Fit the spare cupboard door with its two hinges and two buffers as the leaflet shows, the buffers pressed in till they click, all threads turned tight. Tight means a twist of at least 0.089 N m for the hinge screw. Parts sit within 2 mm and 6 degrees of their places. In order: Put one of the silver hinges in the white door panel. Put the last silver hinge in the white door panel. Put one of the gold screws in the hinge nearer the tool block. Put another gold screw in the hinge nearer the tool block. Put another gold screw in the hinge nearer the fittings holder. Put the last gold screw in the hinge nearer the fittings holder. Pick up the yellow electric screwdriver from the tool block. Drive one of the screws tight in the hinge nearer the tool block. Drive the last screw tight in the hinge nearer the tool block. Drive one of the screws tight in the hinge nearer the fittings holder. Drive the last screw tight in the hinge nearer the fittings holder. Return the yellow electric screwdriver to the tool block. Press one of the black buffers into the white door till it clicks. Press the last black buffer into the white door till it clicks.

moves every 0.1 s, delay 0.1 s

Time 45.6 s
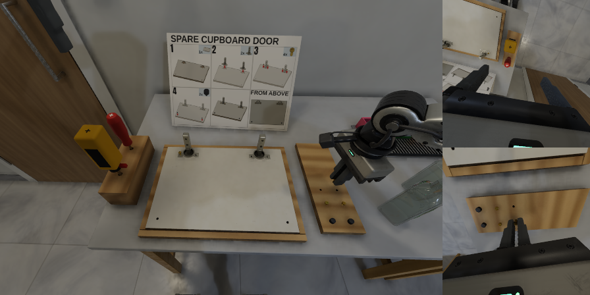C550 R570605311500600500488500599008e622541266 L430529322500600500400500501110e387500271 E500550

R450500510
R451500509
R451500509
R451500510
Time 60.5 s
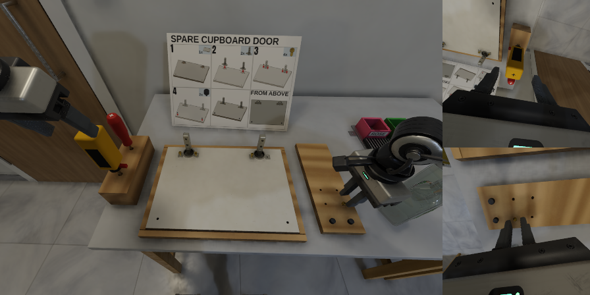C550 R580611299500600500489500599019e629537249 L436560310501594535400499503070e375517255 E500550

R501511500 L501530512e502504508
R500506500 L500532511
R500501500500500500481 L500531511
L500526509
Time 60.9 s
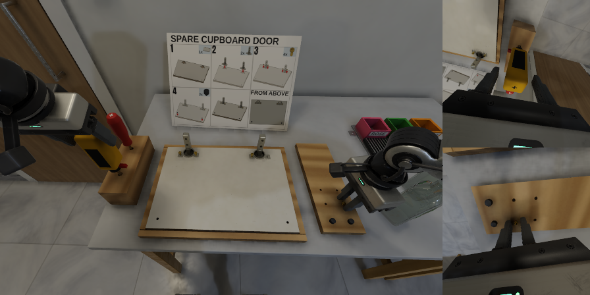C550 R581615299500600500489500599018e628538250 L437573315500594534400500501070e376520259 E500550

L500518507
R500500500 L500509503
L500503501
hold
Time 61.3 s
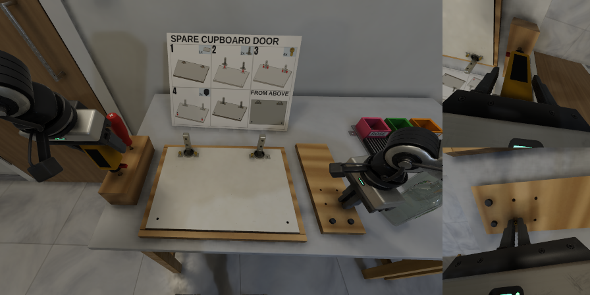C550 R581615299500600500489500599008e628538250 L437580317500594534400500501070e376521260 E500550

hold
L500499500500500500460
L500499500500500500460
L500500500500500500460
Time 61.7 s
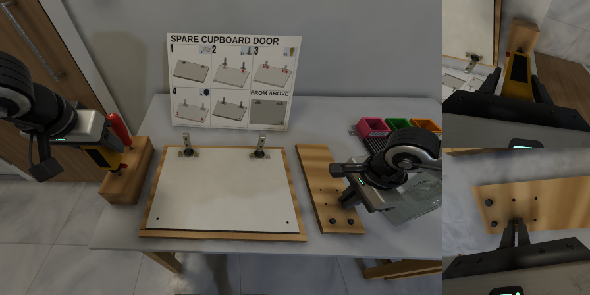C550 R581615299500600500489500599008e628538250 L437580317500594534400500501041e376521260 E500550

L500500500500500500490
L500500500500500500490
L500500500500500500490
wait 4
R500496500 L500493500
R500491500 L500484500
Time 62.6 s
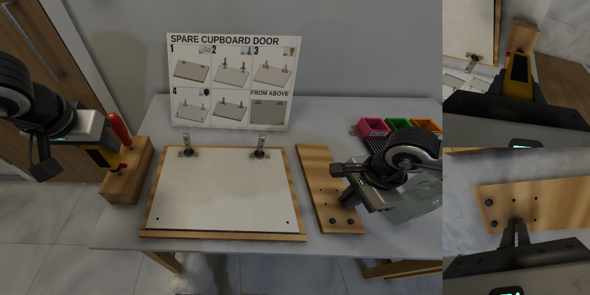C550 R581614299500600500489500599008e628538249 L437579317500594534400500501042e376521260 E500550

R500486500 L500472500
R499482500 L500464500
R494482504 L500464500
R486484510 L502469500
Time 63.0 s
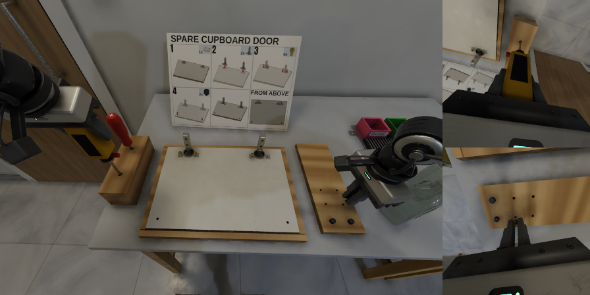C550 R580607300500600500489500599008e629536249 L437566317500594534400500501042e376517259 E500550

R475491519e490507530 L512477500e506485509
R467497527 L523484500e512481519
R463500529 L536492501500501500500e519479529
R462500529 L544499503e525479536
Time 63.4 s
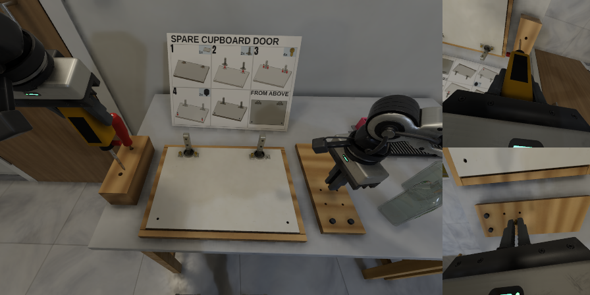C550 R567605310500600500489500599008e622541265 L446558317500594534400500502042e381510267 E500550

R462499529 L541504514500501500500
R462499529 L531507527
R463499530 L519510538
R464499531 L510512542
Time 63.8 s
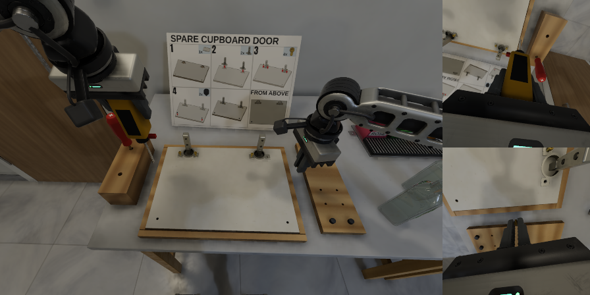C550 R550604323500600500489500599008e609545282 L460561327500594534400499502042e393505282 E500550

R467499532 L510513536
R472500530 L514513527
R482505521 L516512518
R491510511 L515510510
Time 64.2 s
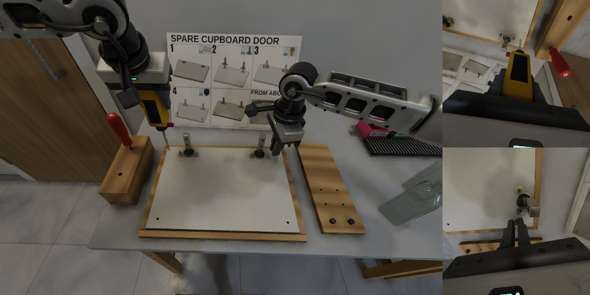C550 R538605336500600500489500599008e596547293 L466567340500594534400499502042e401508290 E500550

R497510504 L509505504e508499506
R500506501 L502501501e502497501
hold
R500501500
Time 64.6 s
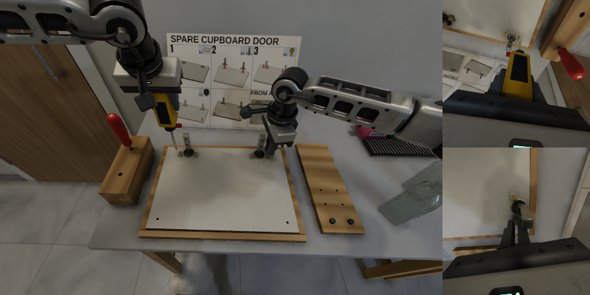C550 R538608337500600500489500599008e595549293 L469569341500594534400500502042e403508292 E500550

hold
hold
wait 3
R500503499
R500505499
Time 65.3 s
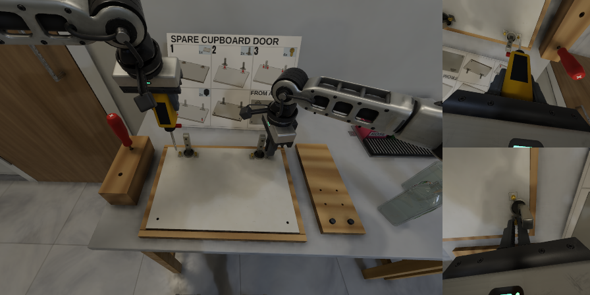C550 R537609337500600500489500599008e595549293 L468569341500594534400500503042e403508292 E500550

R500506499
R500505499
R500505499
R500504500
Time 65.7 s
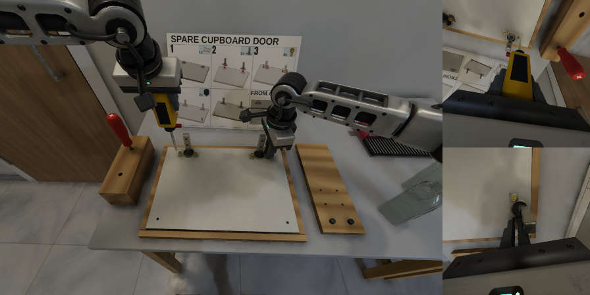C550 R537611336500600500489500599008e595550293 L468569341500594534400500503042e403508292 E500550

hold
hold
R500501500500500500510 L504501501
R500501500500500500508 L507504502
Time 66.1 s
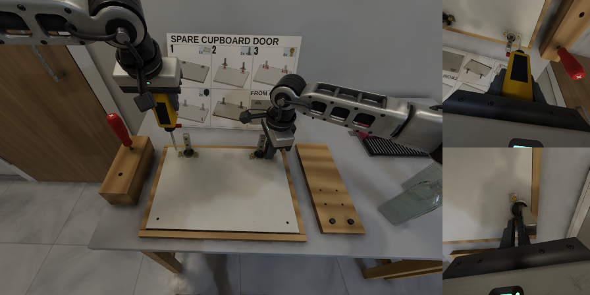C550 R537611336500600500489500599016e595550293 L469570341500594534400500502042e404508293 E500550

L506505501
L502504500
L500504500
R500499500 L500506500
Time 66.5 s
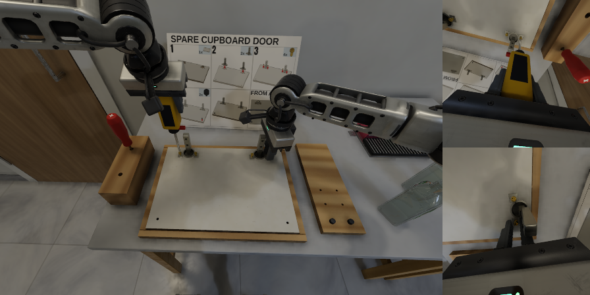C550 R537612336500600500489500599016e595550293 L471572342500594534400500503042e405509294 E500550

R500494500 L500506500
R501488499 L500506500
R503485496 L500507500
R507485491
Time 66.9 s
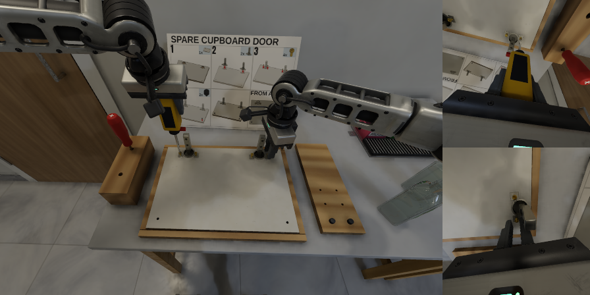C549 R538607336500600500489500599016e596548293 L471573342500594535400499503042e405510294 E500550

R517490479
R525497468500501500503 L499507500
R528501462500502500500
R527501460499503500500 L500507500
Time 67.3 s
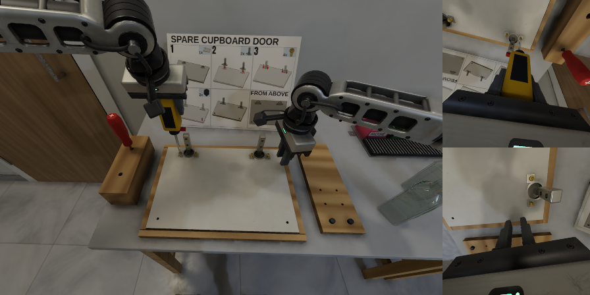C549 R547605323500600501490499599019e608547284 L470573342500594534400499503042e405510294 E500550

R526501459499504500500 L500507500
R526502459499505500503 L500507500
R526502459499505500500 L499507500
R525502459499504500500 L499507500
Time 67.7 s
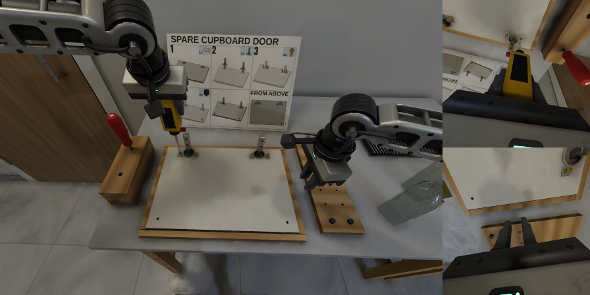C549 R559605305500600500497500600022e620544268 L471573342500594535400499503042e405510294 E500550

R524501460499504500500
R522502464499504500500 L500507500
R515508476500503500500 L500507500
R507512489500501500503
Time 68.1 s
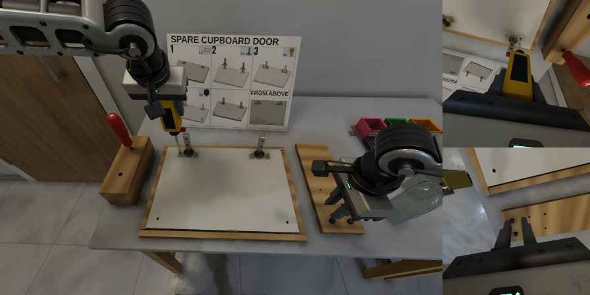C549 R567607290500600501502499600022e628539252 L471574342500594535400499502042e405510295 E500550

R502509497 L499507501
R501504500 L499507501
hold
L500507500
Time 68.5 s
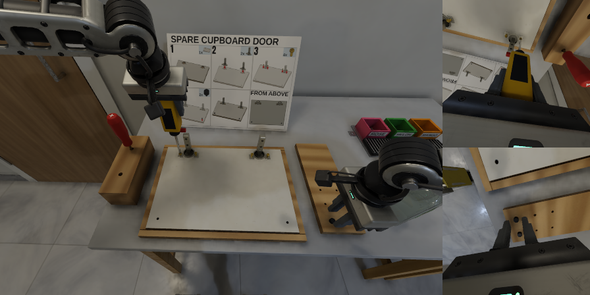C549 R568609289500600500502500600025e628539251 L471574342500594534400499503042e405510294 E500550

L500507500
hold
L499507500
hold
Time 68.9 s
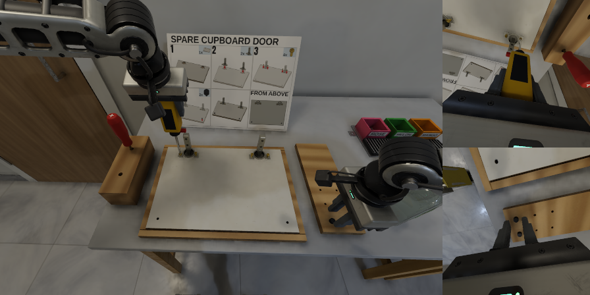C549 R568609289500600500502500600025e628539251 L471574342500594534400499502042e405510294 E500550

L500507500
L500507500
hold
L499507500
